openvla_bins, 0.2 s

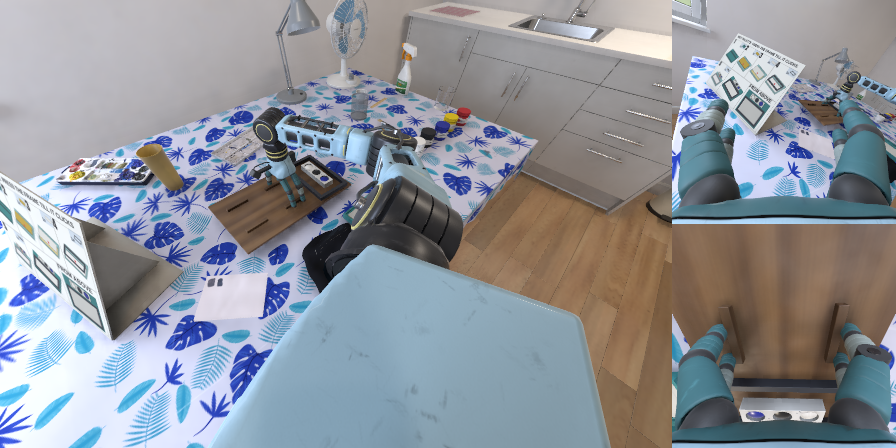R -164 -111 733, -1 60 80, -70 -58 43, 112, tips 19 -66 130, 19 66 130, -19 66 130, -19 -65 131. L -429 271 206, -21 -73 65, 92 -36 -12, 112, tips 19 66 131, 19 -66 131, -19 -66 131, -19 66 131. Base. Head -67 52. Camera 566, 0 -61 -79

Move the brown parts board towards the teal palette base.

136 136 136 128 128 128 230 128 128 128 128 128 128 128 128 128 128 128 128 128 128 128 128 128 128 255 128 128 128 128 128 128 128 128 128 128 128 128 128 128 128 128 128
